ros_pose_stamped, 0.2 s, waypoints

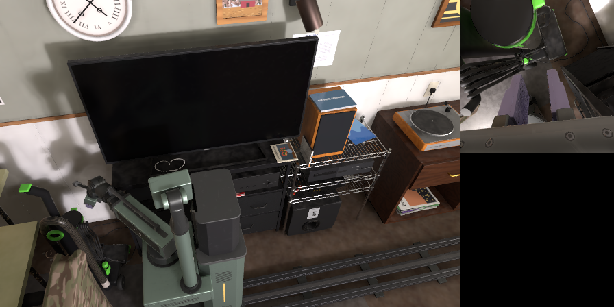R 414 -377 735, 42 -14 -90, -33 -94 0, 26. Base. Camera -87 775 2133, -14 -69 -71, -98 20 0
pose: {position: {x: 0.4139, y: -0.3775, z: 0.7352}, orientation: {x: 0.960, y: -0.163, z: 0.223, w: 0.036}}
gripper: {position: 0.0261}
base: {forward: 0.0000, left: 0.0000, turn_left: 0.000}

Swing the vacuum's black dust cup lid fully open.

pose: {position: {x: 0.4140, y: -0.3776, z: 0.7078}, orientation: {x: 0.961, y: -0.163, z: 0.221, w: 0.035}}
base: {forward: -0.0001, left: 0.0000, turn_left: 0.000}
